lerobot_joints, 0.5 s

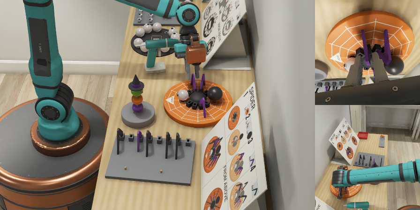R joints -3 -2 113 -27 64 83, 648 -58 882, 15 -41 -90, 93 36 0, 20. Camera 798 -1572 2042, -14 75 -65, 99 16 -3
{"j1.pos": -3.4, "j2.pos": -2.2, "j3.pos": 112.8, "j4.pos": -27.4, "j5.pos": 64.0, "j6.pos": 83.4, "grip.pos": 18}

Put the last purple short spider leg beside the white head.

{"j1.pos": 1.4, "j2.pos": -6.5, "j3.pos": 110.5, "j4.pos": -28.2, "j5.pos": 67.5, "j6.pos": 77.3, "grip.pos": 18}
